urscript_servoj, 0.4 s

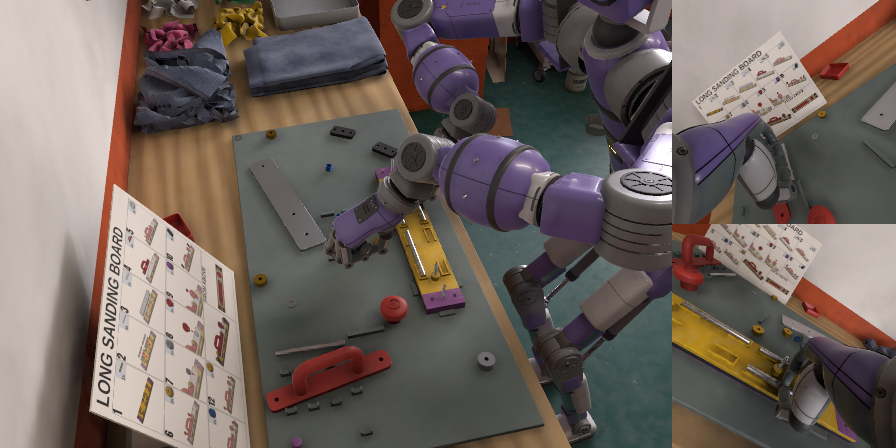R joints 106 41 -108 139 22 -89 109, 406 -75 22, 7 6 -100, 100 -4 7, 0, tips 17 35 106, 19 55 108, 6 45 63, -10 43 56. L joints 139 49 -112 109 65 -62 69, 573 171 160, 0 0 -100, -100 -1 0, 8, tips 18 -30 106, 18 -64 108, 6 -43 74, -10 -40 66. Torso joints 393. Base. Camera 695 852 915, -9 -71 -70, -98 19 -7
servoj([1.8545, 0.7239, -1.8925, 2.4236, 0.3923, -1.5503, 1.8961]) # right
rq_move(255) # right
set_thumb([0.017, 0.035, 0.106]) # right
set_index([0.019, 0.055, 0.108]) # right
set_middle([0.006, 0.045, 0.063]) # right
set_ring([-0.010, 0.043, 0.056]) # right
servoj([2.4256, 0.8470, -1.9500, 1.9042, 1.1397, -1.0908, 1.2099]) # left
rq_move(233) # left
set_thumb([0.018, -0.030, 0.106]) # left
set_index([0.018, -0.064, 0.108]) # left
set_middle([0.006, -0.043, 0.074]) # left
set_ring([-0.010, -0.040, 0.066]) # left
set_torso([0.393])
set_base([0.000, 0.000, 0.0000])

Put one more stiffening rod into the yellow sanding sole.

servoj([1.8546, 0.7244, -1.8927, 2.4244, 0.3920, -1.5498, 1.8958]) # right
set_thumb([0.017, 0.034, 0.106]) # right
set_index([0.019, 0.054, 0.108]) # right
servoj([2.4163, 0.7967, -1.9467, 1.8822, 1.1165, -1.1632, 1.3278]) # left
rq_move(232) # left
set_ring([-0.010, -0.041, 0.066]) # left
set_base([0.000, 0.000, -0.0001])
